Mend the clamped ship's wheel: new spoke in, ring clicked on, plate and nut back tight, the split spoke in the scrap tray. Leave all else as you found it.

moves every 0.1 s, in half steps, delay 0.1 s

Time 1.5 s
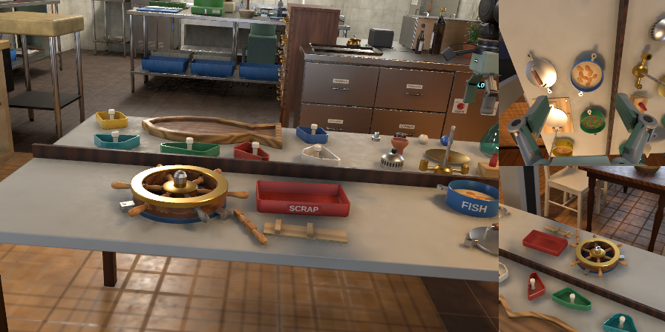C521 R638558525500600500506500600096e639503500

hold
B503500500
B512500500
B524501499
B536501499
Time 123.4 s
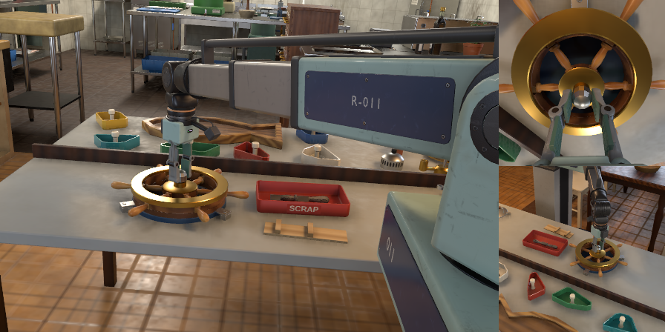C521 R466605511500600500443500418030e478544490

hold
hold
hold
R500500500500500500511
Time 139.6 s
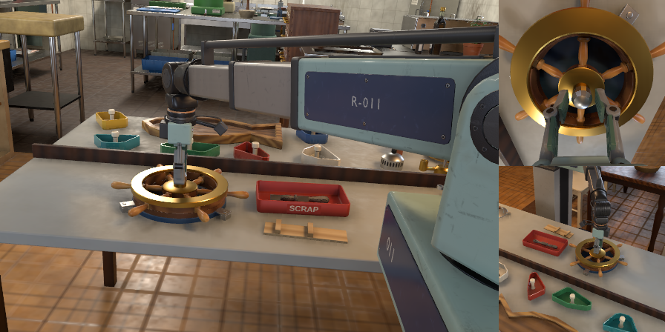C521 R466605511500600500513500401041e478544490

R500500500500352500500
R500500500500352500500
R500500500500352500500
R500500500500352500500
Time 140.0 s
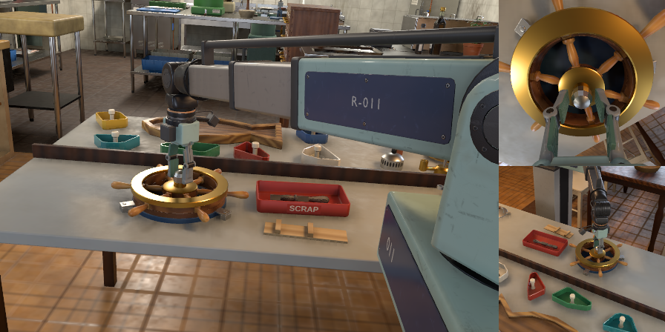C521 R466605511500600500578500438041e479544490

R500500500500352500500
R500500500500354500500
R500500500500354500500
R500500500500354500500
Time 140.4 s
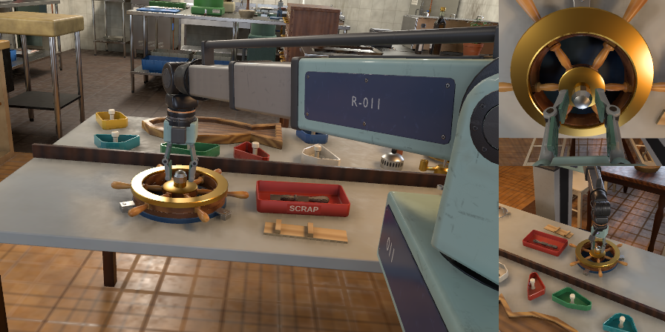C521 R466605511500600500600500509041e479544490

R500500500500352500500
R500500500500352500500
R500500500500352500500
R500500500500352500500
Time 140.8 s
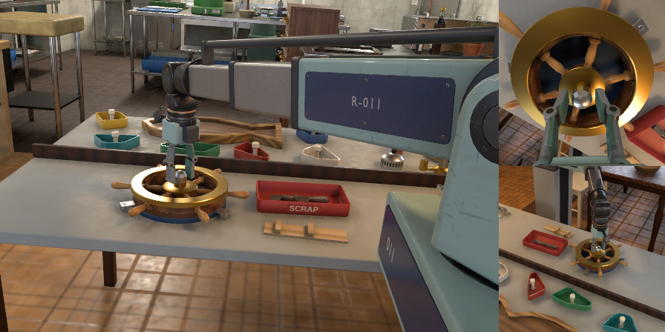C521 R466605511500600500565500576041e479544490

R500500500500352500500
R500500500500352500500
R500500500501352502500
R500500500501354502500
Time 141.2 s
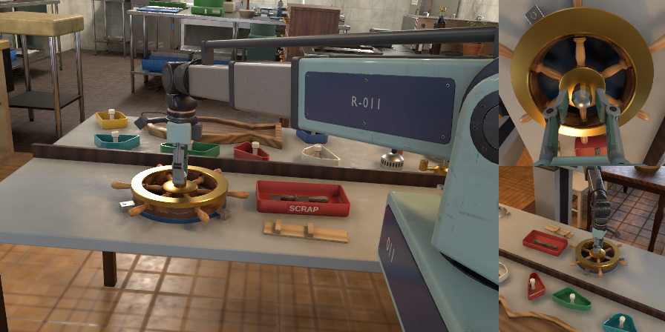C521 R466605511500600500495500600041e478544490

R500500500501378502500
R500500500500408500500
R500500500500442500500
hold
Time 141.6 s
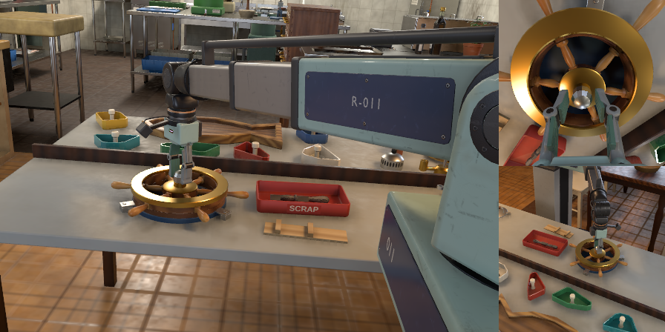C521 R466605511499600500433500575041e479544490

hold
R500500500500496500474
hold
hold
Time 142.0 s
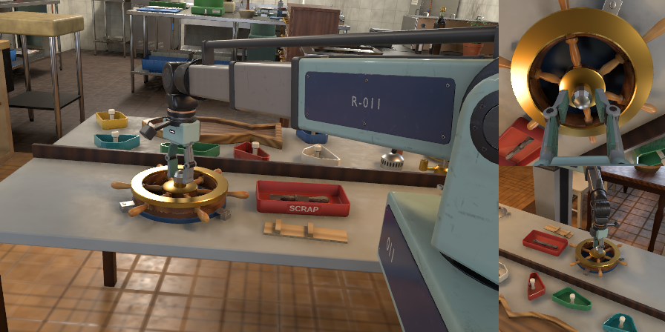C521 R466605511500600500424500565041e479544490

hold
hold
hold
R500500500500504500500
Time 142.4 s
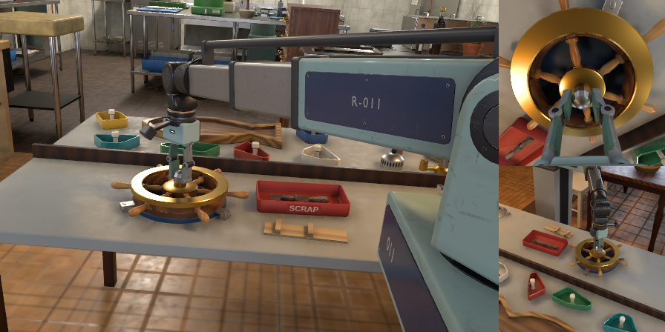C521 R466605511500600500424500565030e479544490

R500500500500536500500
R500500500500580500500
R500500500500618500500
R500500500500640500500
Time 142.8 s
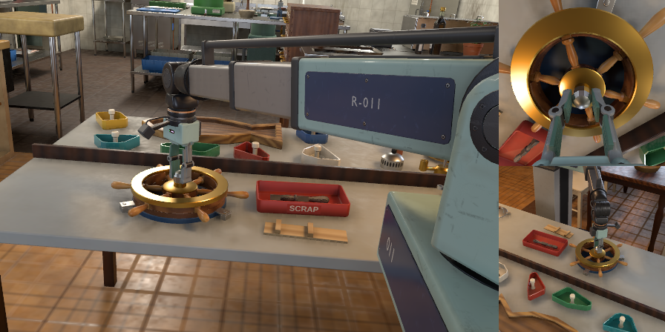C521 R466605511500600500433500575030e479544490

R500500500500648500500
R500500500500652500500
R500500500499654498500
R500500500499654498500
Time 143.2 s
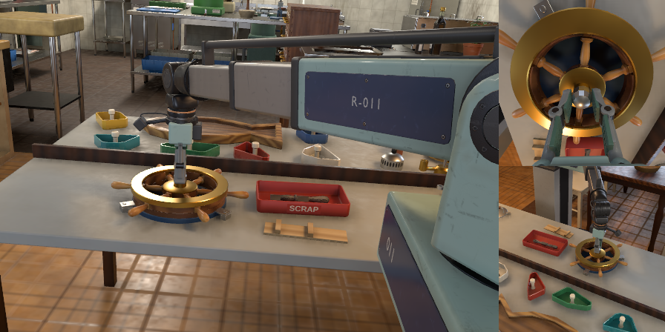C521 R466605511499600500501500600030e479545490

R500500500499654498500
R500500500500654500500
R500500500500654500500
R500500500500654500500
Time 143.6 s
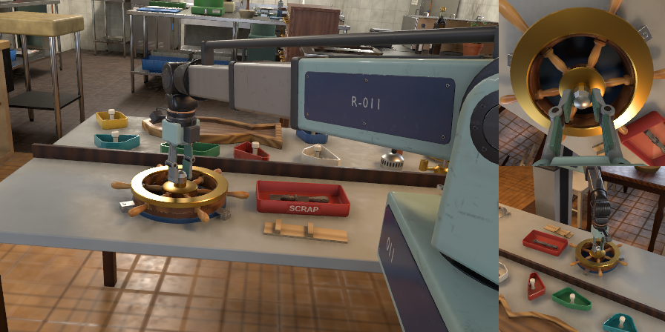C521 R466605511500600500572500569030e478545490

R500500500498654501500
R500500500498654501500
R500500500498654501500
R500500500498654501500
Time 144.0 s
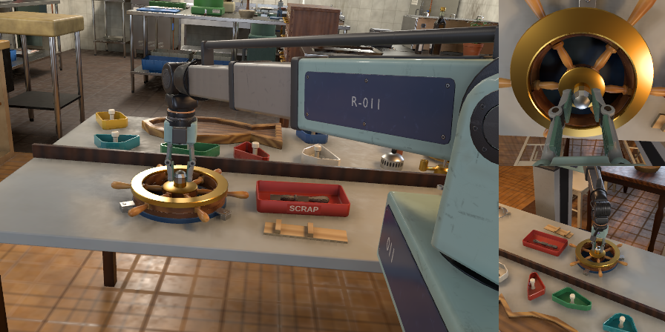C521 R466605511500600500600500496030e478545490

R500500500500654500500
R500500500500654500500
R500500500500634500500
R500500500500608500500
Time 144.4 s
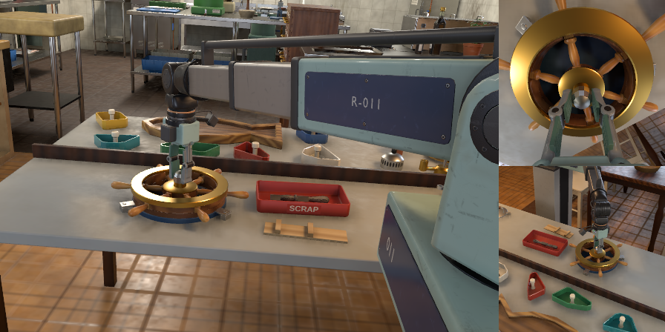C521 R466605511500600500567500426030e478545490

R500500500500582500500
R500500500500570500500
R500500500500564500500
R500500500500562500500
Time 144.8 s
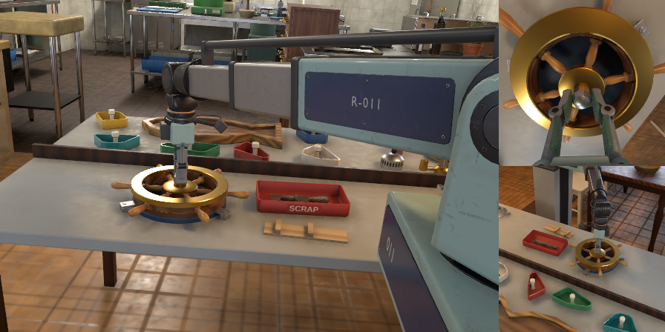C521 R466605511500600500522500402030e478545490

R500500500500562500500
R500500500500564500500
R500500500500496500500
hold
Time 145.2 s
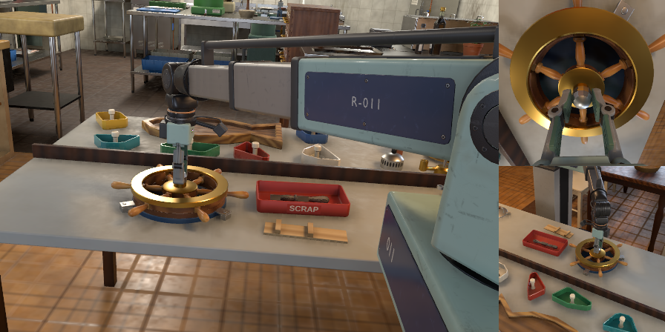C521 R466605511500600500492500400031e478545490

hold
hold
hold
R500500500500498500519
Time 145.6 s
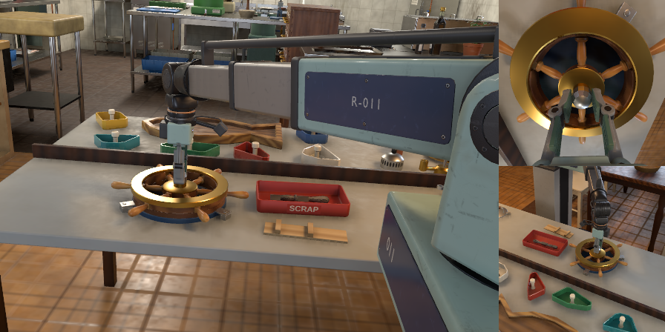C521 R466605511500600500500500400031e479545490

hold
hold
hold
hold
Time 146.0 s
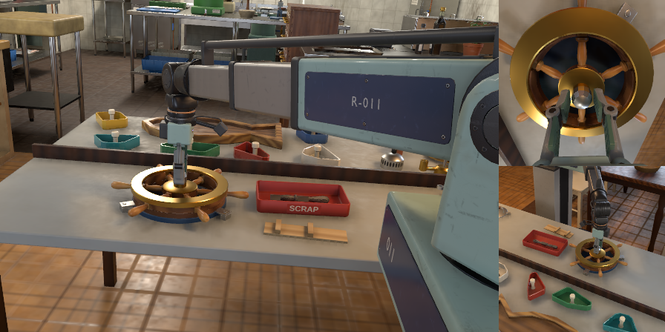C521 R466605511500600500501500400046e478545490

hold
R500498500
R500482500
R500458500
R500428500
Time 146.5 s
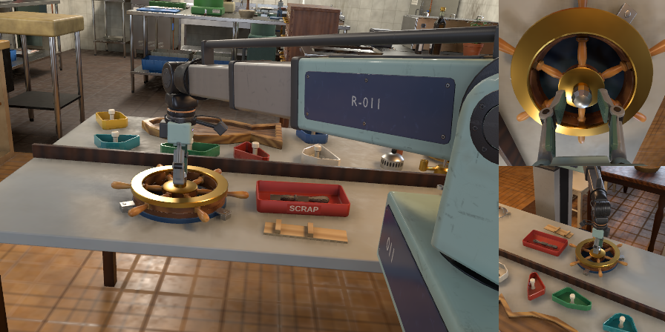C521 R466604511500600500501500400050e478544490

R500404500
R500392500
R500388500
R500402500
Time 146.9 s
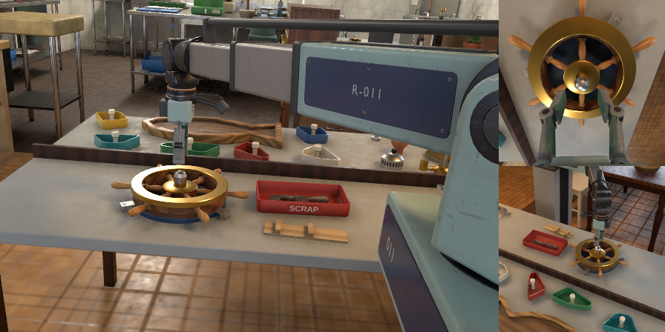C521 R466591511500600500501500400050e479534490

R500420500
R500448500
hold
hold
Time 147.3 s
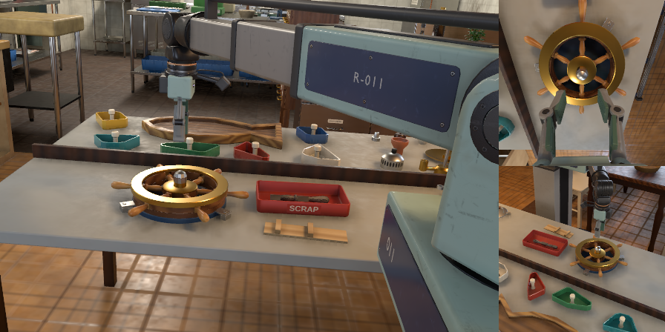C521 R466579511500600500501500400050e479522489

hold
hold
hold
hold
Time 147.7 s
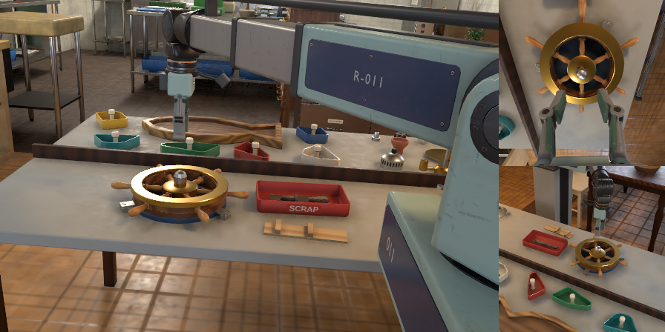C521 R466578511500600500501500400050e479521489

hold
hold
hold
hold
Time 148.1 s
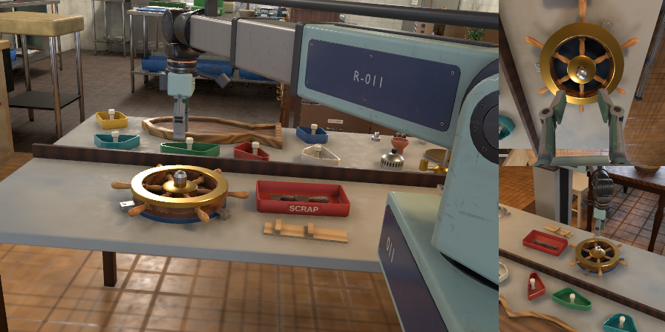C521 R466578511500600500501500400050e479521489

done
